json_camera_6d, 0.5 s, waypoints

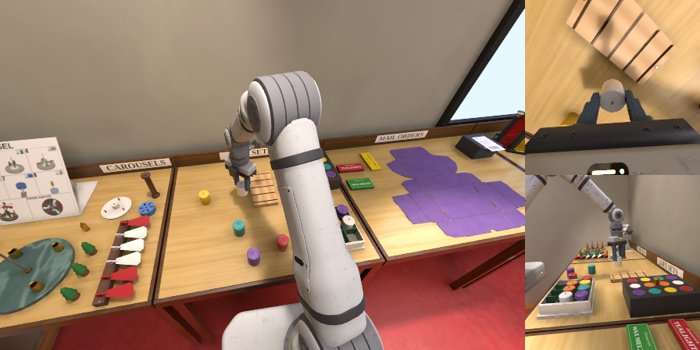R -79 38 848, 0 72 69, 81 40 -42, 41. Base. Camera 705, 0 -72 -69
{"arm": {"position": [-0.079, 0.038, 0.848], "rotation": [0.582, -0.564, 0.586, 0.813, 0.403, -0.420], "gripper": 0.041}, "base": [0.000, 0.000, 0.000]}

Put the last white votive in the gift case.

{"arm": {"position": [0.085, 0.092, 0.737], "rotation": [0.582, -0.560, 0.590, 0.813, 0.399, -0.424], "gripper": 0.038}, "base": [0.000, 0.000, 0.000]}
